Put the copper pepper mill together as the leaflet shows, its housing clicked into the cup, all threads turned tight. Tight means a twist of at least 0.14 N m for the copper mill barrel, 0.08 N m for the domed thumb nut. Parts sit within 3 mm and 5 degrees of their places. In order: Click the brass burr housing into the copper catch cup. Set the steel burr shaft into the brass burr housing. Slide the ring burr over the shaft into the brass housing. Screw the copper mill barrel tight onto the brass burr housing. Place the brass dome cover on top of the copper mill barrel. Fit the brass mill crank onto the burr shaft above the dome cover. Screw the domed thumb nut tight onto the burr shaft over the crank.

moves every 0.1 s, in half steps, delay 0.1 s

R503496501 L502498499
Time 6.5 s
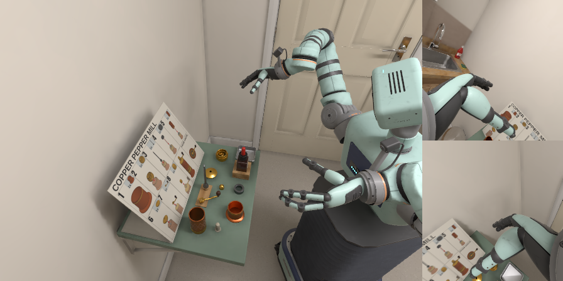C545 R533623440424554464478530593081t513490603i518589604m503590605e610607494 L544603327422515561562497579081t513510603i518411604m503411605e626612256

R504494501 L504494501
R506484500e513478495 L506484500e496494499
R506472500e523458492 L507472502e494486500
R507462502501500502500e526444489 L509462501501500502500e498474501
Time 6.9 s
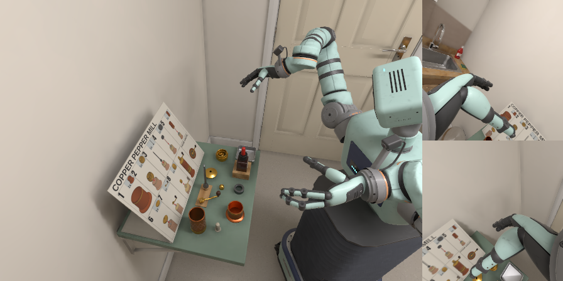C545 R533621440424554464478530593081t513490603i518589604m503590605e611605493 L544601327422516561561496579081t513510603i518411604m503411605e626612256

R507456502e528438488 L506456500e501468502
R505448502e528432484 L504448501e499464503
R503450501e524434485 L503450501498500501500e499464503
R502456499e519438487 L502456499e501464504
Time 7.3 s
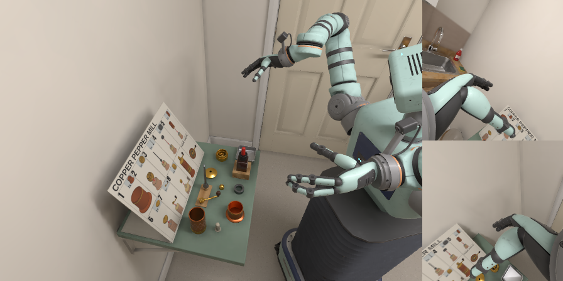C545 R534611440423554465478530593081t513490603i518589604m503590605e617592490 L545590327422515561562497579081t513510603i518411604m503411605e626605256

R502456499e517440488 L500456500e503464503
R502460499e516444490 L500460500e503464503
R503460501e513446489 L502460499e503466503
R503460501498500501500e512448492 L502460499e503466503
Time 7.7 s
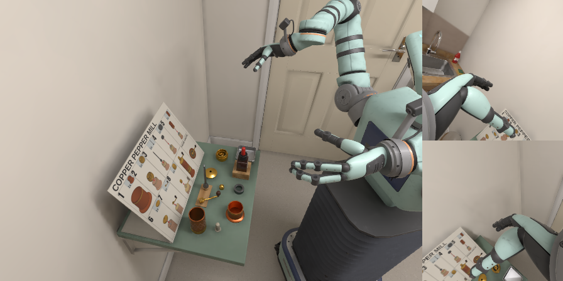C545 R534602440423554465478530593081t513490603i518589604m503590605e621579487 L545581327422515561562498579081t513510603i518411604m503411605e627596257

R503458501e511446490 L503458501e503464503
R502460499e511446490 L502460499e503464503
R502458499e509448488 L502460499e503464503
R502458499e509450488 L502460499e501466504
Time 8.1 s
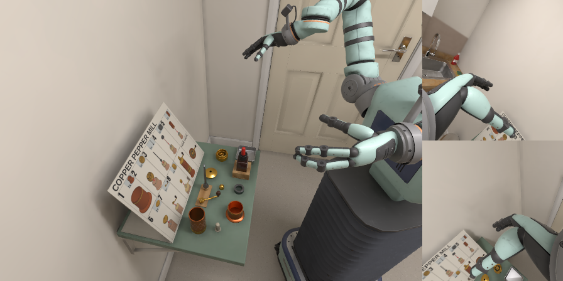C545 R534593440423553464478530593081t513490603i518589604m503590605e624567485 L545573327422515561562498579081t513510603i518411604m503411605e627588258

R503462501e507450491 L502462499e501466502
R501458502e507448489 L500458500e501464502
R501458502e507448489 L501458502e501462504
R502460499e505450490 L503460501e501464502
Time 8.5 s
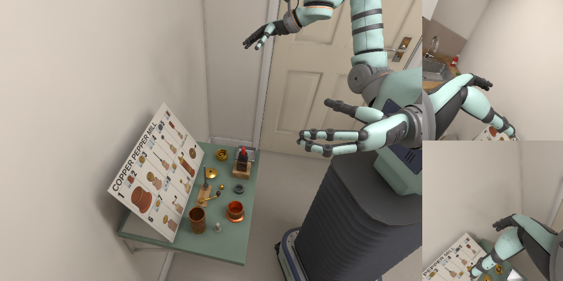C545 R533584440423553464478530593081t513490603i518589604m503590605e626556483 L545564327422515561562498579081t513510603i518411604m503411605e628581258

R502458499e505450490 L502458499502500499500e501466502
R502458499e507450489 L500458500e501464502
R502460499e507450489 L500462500e499466503
R500458500e505450490 L502460499e498466501
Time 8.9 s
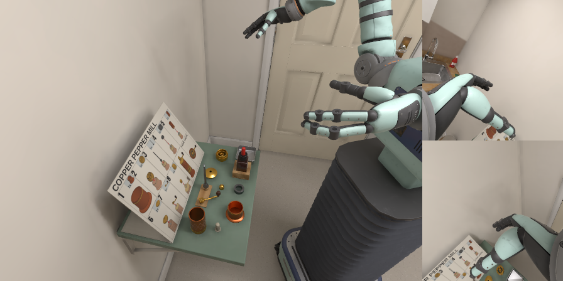C545 R533576440423553464478530593081t513490603i518589604m503590605e628544481 L544555327422515561562497579081t513510603i518411604m503411605e628572259

R501460502502500499500e505450490 L502458499e498466501
R503464501e503452490 L500464500e498468501
R502474499e500456494 L500474500e497472499
R502482499e499472496 L502484499499500498500e496486499
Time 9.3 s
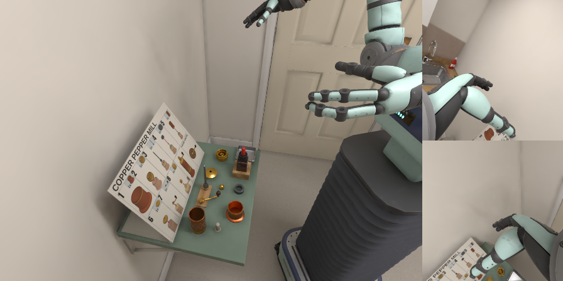C545 R533568440424554465478530593081t513490603i518589604m503590605e629534478 L544548327422515561562497579081t513510603i518411604m503411605e628565259

L502492499
R503498501
L503494501
R503494501
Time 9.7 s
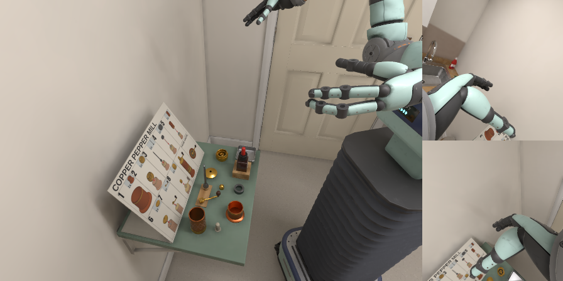C545 R533567440424554465478530593081t513490603i518589604m503590605e629530478 L544547327423516561562496579081t513510603i518411604m503411605e627563259

hold
B501500500
B510500500
B525500500
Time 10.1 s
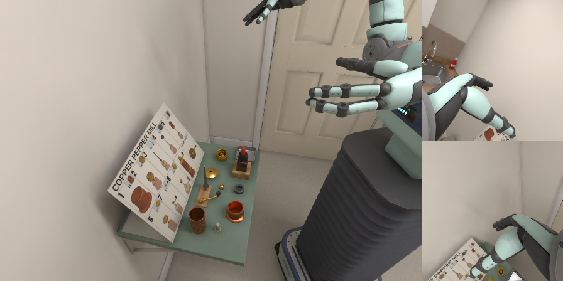C545 R533567440423554465478530593081t513490603i518589604m503590605e629530478 L544547327422515561562497579081t513510603i518411604m503411605e627563259

R490500497499500498500 B538500500
B545500500
B543500499
B535500499
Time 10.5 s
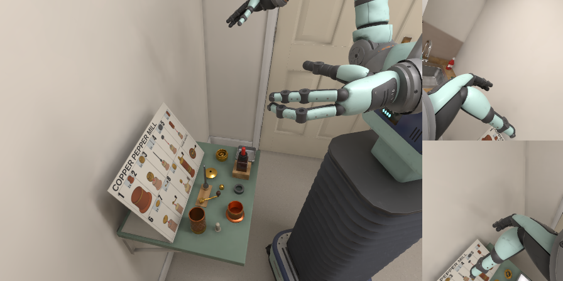C545 R516567436424554465478530593081t513490603i518589604m503590605e613530475 L527547323422516561561496579081t513510603i518411604m503411605e612564256

B520500500
hold
hold
hold
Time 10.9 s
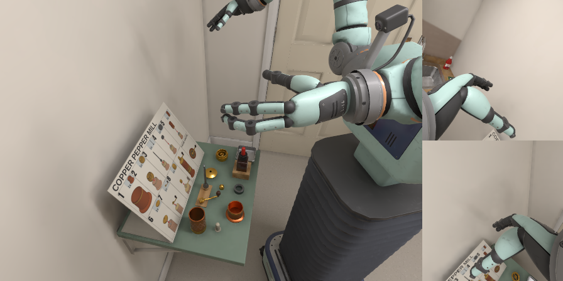C545 R505568434424555465478530593081t513490603i518589604m503590605e606531475 L516548321423516561562496579081t513510603i518411604m503411605e604563254

hold
hold
hold
hold
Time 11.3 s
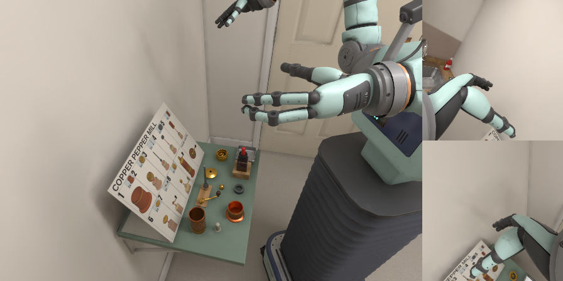C545 R510567435424554465478530593081t513490603i518589604m503590605e605530473 L521546322423515561562497579081t513510603i518411604m503411605e603563254

hold
hold
hold
R507496502 L507496502 E506508
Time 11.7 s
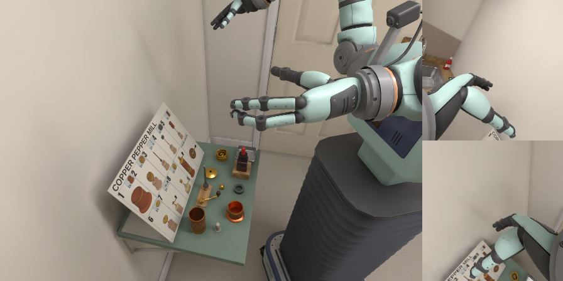C545 R508567435424554465478530593081t513490603i518589604m503590605e605530474 L519547322423516561562496579081t513510603i518411604m503411605e603563254

E524530
E544557
E557572
E552566
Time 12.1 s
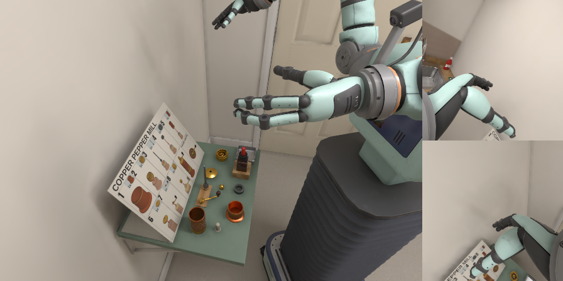C545 R509567435424554465478530593081t513490603i518589604m503590605e605530473 L520547322423516561562496579081t513510603i518411604m503411605e603563254

E534543
hold
hold
hold
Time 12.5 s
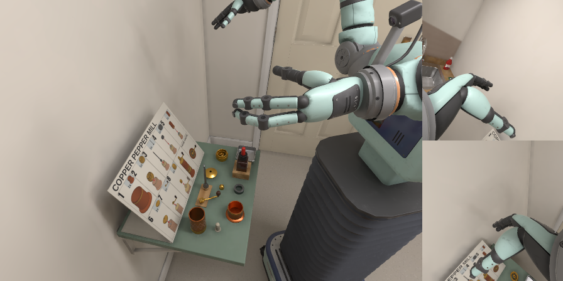C545 R509567435424554465478530593081t513490603i518589604m503590605e605530474 L520547322423516561562496579081t513510603i518411604m503411605e603563254

hold
hold
hold
hold
